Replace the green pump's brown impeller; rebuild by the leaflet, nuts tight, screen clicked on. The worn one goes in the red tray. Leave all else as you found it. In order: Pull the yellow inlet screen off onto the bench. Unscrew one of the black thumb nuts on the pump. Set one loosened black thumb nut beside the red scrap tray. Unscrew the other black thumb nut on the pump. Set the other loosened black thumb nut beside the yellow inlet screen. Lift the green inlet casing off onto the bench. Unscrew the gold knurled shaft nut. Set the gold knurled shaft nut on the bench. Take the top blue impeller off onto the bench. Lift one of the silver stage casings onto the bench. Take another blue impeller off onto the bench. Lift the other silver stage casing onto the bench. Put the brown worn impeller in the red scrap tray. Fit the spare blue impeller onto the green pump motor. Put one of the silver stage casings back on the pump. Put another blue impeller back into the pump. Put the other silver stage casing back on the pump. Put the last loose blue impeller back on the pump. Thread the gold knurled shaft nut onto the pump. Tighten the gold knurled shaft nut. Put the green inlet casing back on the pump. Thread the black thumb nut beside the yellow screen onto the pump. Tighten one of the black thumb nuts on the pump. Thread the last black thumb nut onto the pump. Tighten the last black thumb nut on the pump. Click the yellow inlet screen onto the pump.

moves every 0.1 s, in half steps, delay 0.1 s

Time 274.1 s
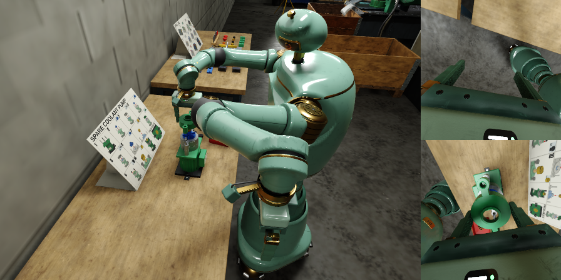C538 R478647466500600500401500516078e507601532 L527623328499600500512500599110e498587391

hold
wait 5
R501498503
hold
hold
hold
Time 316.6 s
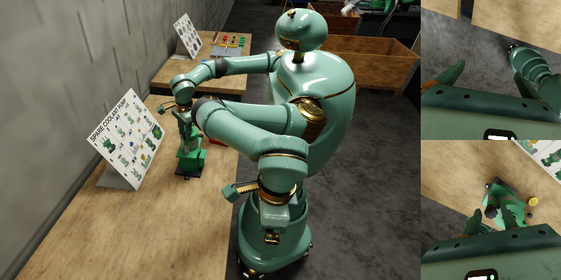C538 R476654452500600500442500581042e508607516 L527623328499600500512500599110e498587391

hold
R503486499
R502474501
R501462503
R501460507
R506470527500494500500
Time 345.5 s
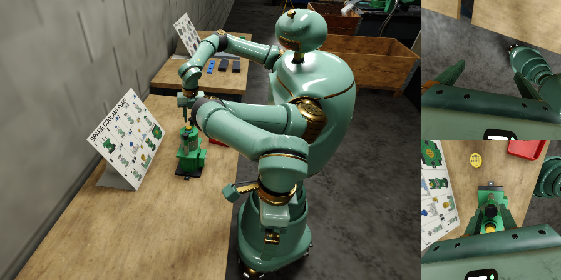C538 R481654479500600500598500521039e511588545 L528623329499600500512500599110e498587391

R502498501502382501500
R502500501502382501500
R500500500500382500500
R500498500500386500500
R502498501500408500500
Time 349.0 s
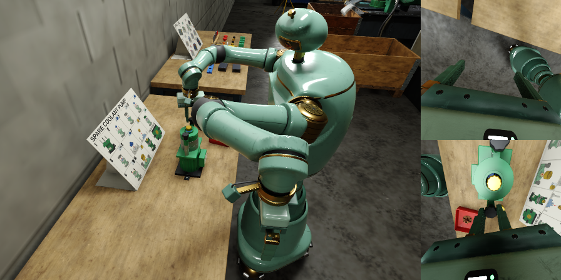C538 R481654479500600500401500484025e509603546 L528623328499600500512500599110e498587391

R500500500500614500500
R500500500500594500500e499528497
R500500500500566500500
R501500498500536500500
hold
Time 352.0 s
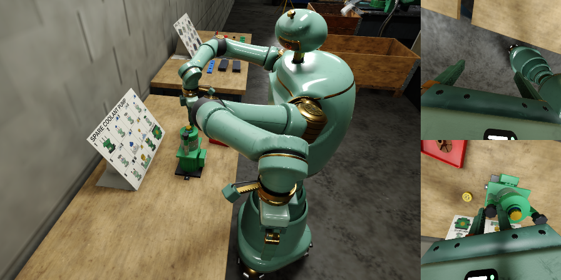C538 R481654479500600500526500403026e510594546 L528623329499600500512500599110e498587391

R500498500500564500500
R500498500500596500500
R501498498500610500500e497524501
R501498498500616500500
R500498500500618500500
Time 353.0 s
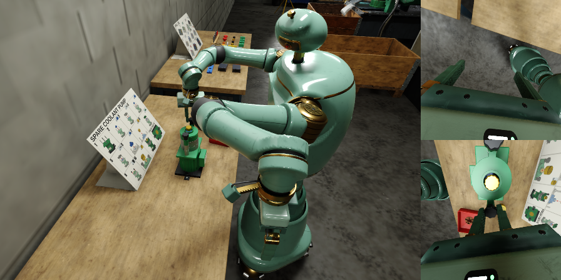C538 R481654479500600501400500500026e509603546 L527623329499600500512500599110e498587391

R500498500499582502500
R502498501499574502500
R502498501498566499500
R502498501500560500500
R502500501500556500500e500522496
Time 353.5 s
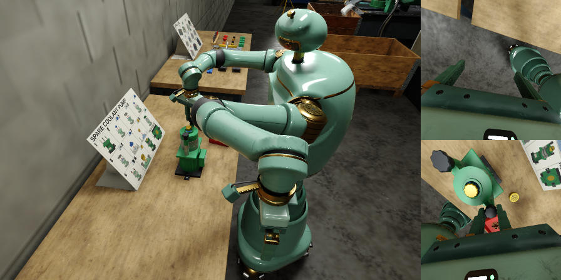C538 R481654479500600500419500559025e509607546 L527623328499600500512500599110e498587391

R501500498500542500500
R500500500500522500500
hold
R502500501
hold
R502500501500504500516
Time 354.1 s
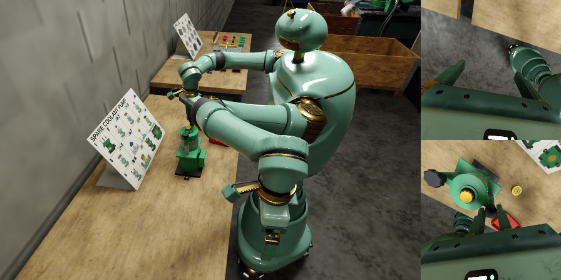C538 R481654479500600500438500579026e509610545 L528623328499600500512500599110e498587391

hold
hold
hold
hold
hold
R500484500
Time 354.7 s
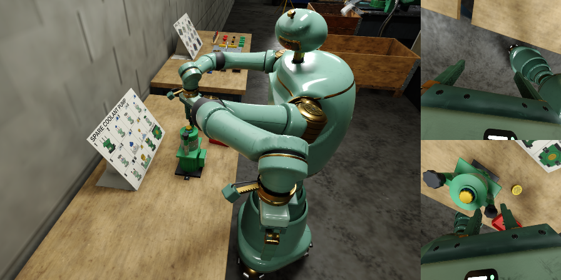C538 R481654479500600500440500580042e509610545 L527623328499600500512500599110e498587391

R500470500
R502454501
R499446506
R491456527500496500500
R483476549500490500524
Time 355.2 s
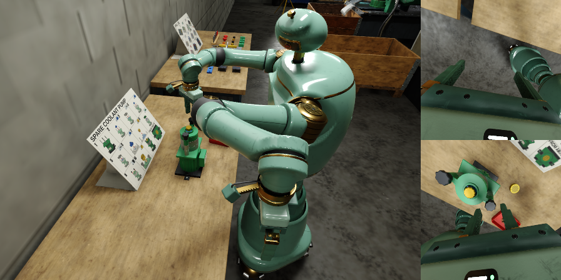C538 R480645480500600500440500580042e509604545 L528623328499600500512500599110e498587391

R474498571500482500500
R469518583500476500500
R475550570500470500500
R481582549500464500500
R488606534500458500500
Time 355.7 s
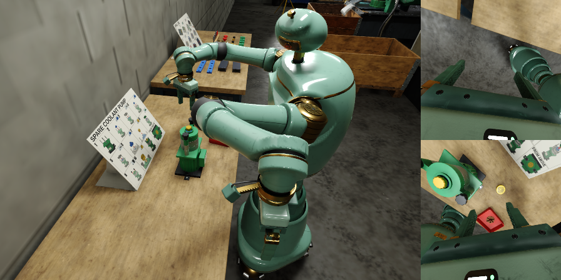C538 R474648497500600500426500567066e512604558 L528623329499600500512500599110e498587391

R491620527502454501500
R492628523501454503500
R493626521499456502500
R493616521500464500500
R492602518500472500500
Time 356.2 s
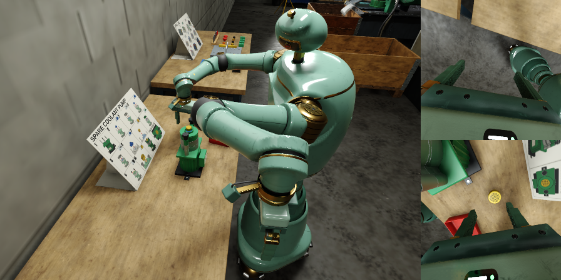C538 R471680505500600500405500531066e516620562 L528623329499600500512500599110e498587391

R495574513499482502500
R499546508501492503500
R501520503
hold
R501500498500500500500
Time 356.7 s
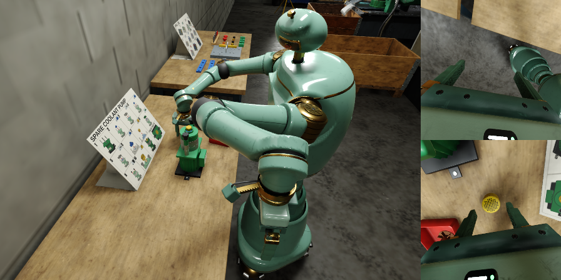C538 R470698508500600500401500516066e518629561 L528623329499600500512500599110e498587391

hold
hold
hold
R500508500
R499522502
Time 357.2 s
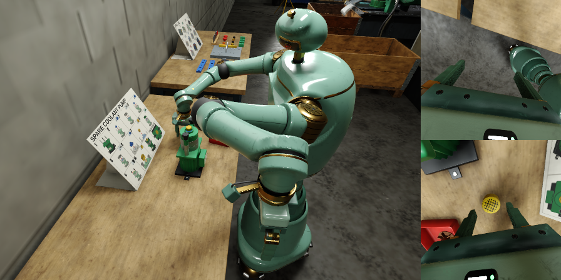C538 R470698508500600500401500516066e517629561 L528623329499600500512500599110e498587391

R499534502
R500540500
R502536501
R502526501
R502512501
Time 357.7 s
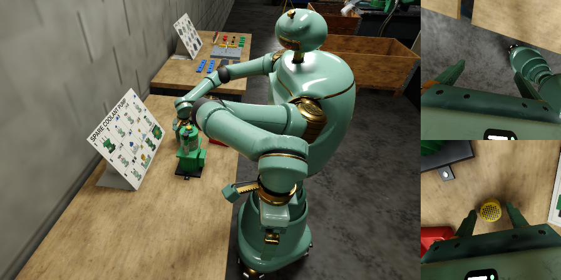C538 R470708508500600500401500517066e518634559 L527623328499600500512500599110e498587391

hold
hold
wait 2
R500500500499500502460
R500500500499500502460
R500498500500500500460
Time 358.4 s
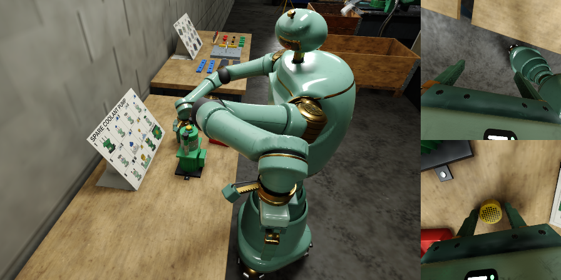C538 R470709508499600500401499516047e519635558 L527623328499600500512500599110e498587391

R500498500500500500490
R503498499500500500490
R502500501500500500490
R500492500
R500480500
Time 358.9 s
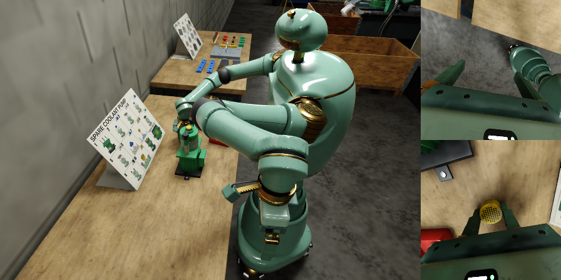C538 R470709508500600500401500516045e519635558 L528623329499600500512500599110e498587391

R500462500
R503442499
R502418494
R504394486
R505378478
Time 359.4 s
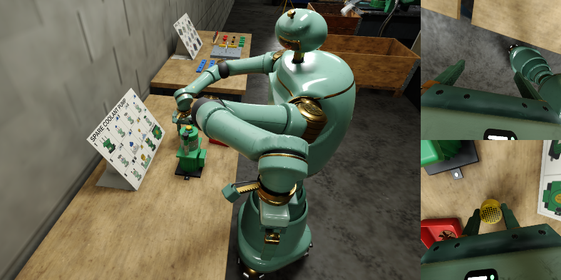C538 R470693507499600500401499516045e517628561 L527623329499600500512500599110e498587391

R507374473
R508374471
R508374471
R508382462
R510400450
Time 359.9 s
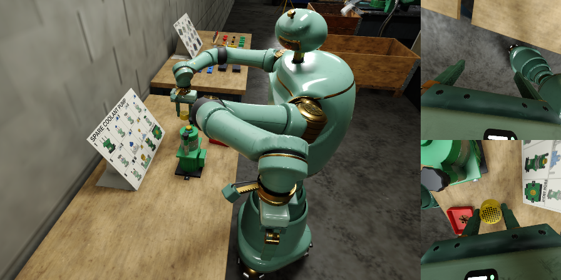C538 R471659500499600500401499516045e514609560 L527623329499600500512500599110e498587391

R515428428
R522458403498500499500
R522482392
R521494394
R518498412
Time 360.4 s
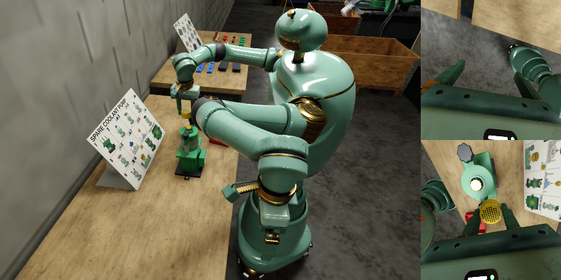C538 R476646477500600500401500517045e508599543 L527623328499600500512500599110e498587391

R512498442
R506500470
R503500488
hold
R502498501
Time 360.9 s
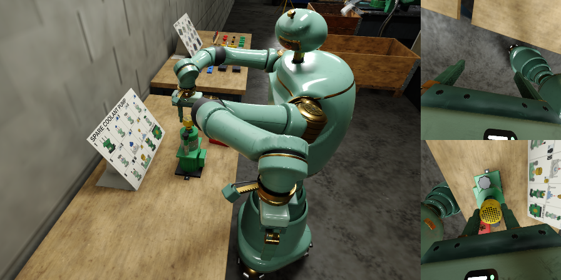C538 R478646465500600500401500517045e507599531 L527623329499600500512500599110e498587391

hold
hold
R501510503
R503520503
R503530503
R502534501
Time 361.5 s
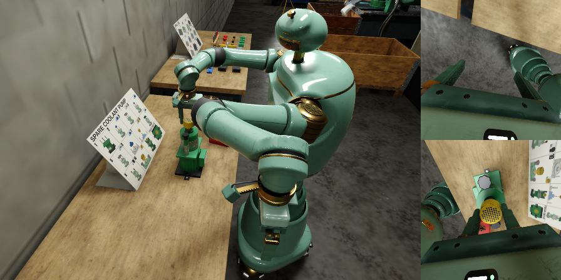C538 R478649466500600500401500516045e507601532 L528623328499600500512500599110e498587391

R500528500
R500520500
R502514501
R502510501
R502506501
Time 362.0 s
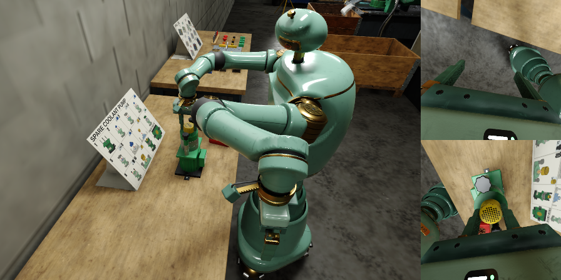C538 R478655466500600499401500516045e507605533 L528623328499600500512500599110e498587391

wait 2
R500508500
R500512500
R502514501
R502518501
hold
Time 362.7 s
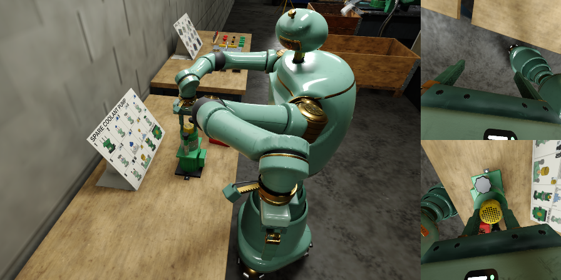C538 R478655465499600499401499516045e507605532 L528623329499600500512500599110e498587391

hold
R502512501
R502506501
R502500501
R502494501
hold
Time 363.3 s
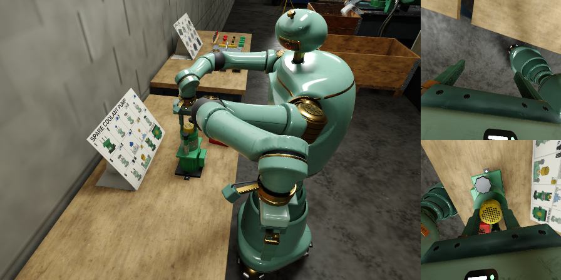C538 R478655465499600500401500516045e507605532 L527623328499600500512500599110e498587391

hold
R502496501
R502498501500500500521
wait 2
R500500500
hold
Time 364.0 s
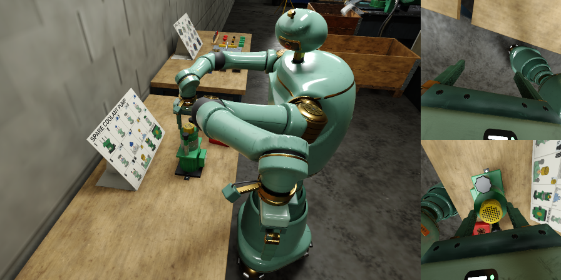C538 R479655466499600500401499516066e507605533 L528623329499600500512500599110e498587391

hold
R502500501
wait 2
R502484501
R502466501500500500540
R503440503500498500540
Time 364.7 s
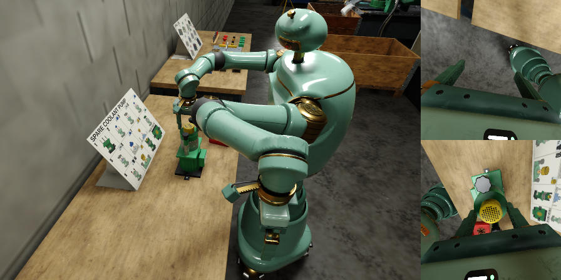C538 R479654466500600500401500516066e507605533 L527623328499600500512500599110e498587391

R508424508500498500526
R523428527
R542442550e509476556
R554456571
R561462581
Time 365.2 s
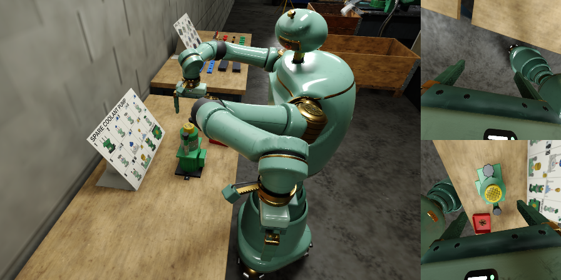C538 R482639470499600500401499516110e508595539 L527623328499600501512500599110e498587391

R563466581
R559470575
R546478556
R528486536
R514494517
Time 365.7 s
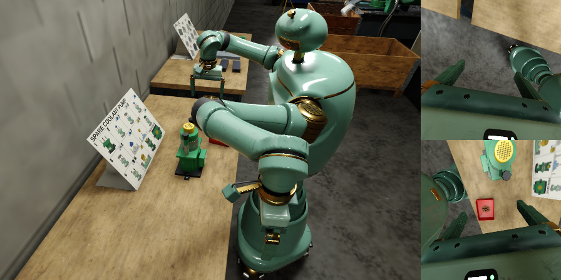C538 R498629491498600499401499516110e515592560 L528623329499600500512500599110e498587391

hold
hold
hold
hold
hold
